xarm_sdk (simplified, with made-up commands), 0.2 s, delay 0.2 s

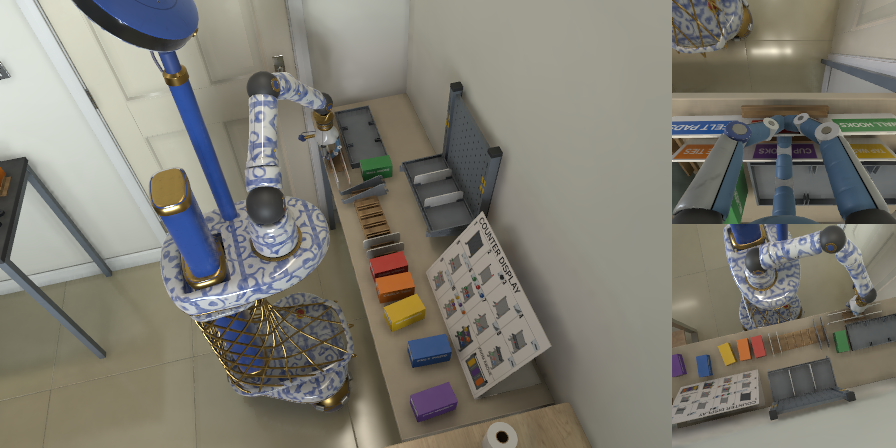R 342 419 840, 0 1 -100, 57 82 1, 0, tips 0 -6 145, 5 3 145, -9 5 146. Base. Camera 56 -964 2217, 12 60 -79, 95 -29 -8
arm.set_servo_cartesian([341.9, 418.7, 839.6, 179.6, 0.0, 144.9])
arm.set_gripper_position(0)
arm.move_thumb(0.0, -6.0, 145.3)
arm.move_index(5.3, 3.0, 145.3)
arm.move_middle(-8.7, 5.4, 145.9)
base.move(0.0, 0.0, 0.0)

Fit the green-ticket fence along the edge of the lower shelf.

arm.set_servo_cartesian([344.3, 413.4, 869.7, 179.6, 0.0, 144.9])
arm.set_gripper_position(117)
arm.move_thumb(0.0, 13.0, 133.3)
arm.move_index(-18.7, -11.0, 126.3)
arm.move_middle(16.4, -9.2, 126.5)
base.move(0.2, 0.1, 0.0)
